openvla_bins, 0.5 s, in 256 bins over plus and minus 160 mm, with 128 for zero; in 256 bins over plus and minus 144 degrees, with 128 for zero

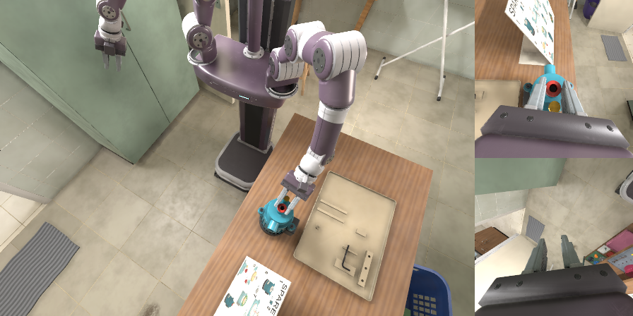R -495 -367 852, -38 52 76, 91 8 40, 30. L 156 166 731, -42 82 40, -78 -55 31, 32. Base. Camera 1004, -3 -45 -89

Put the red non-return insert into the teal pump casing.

128 128 128 128 128 128 82 129 122 120 128 128 128 124 128 128 128
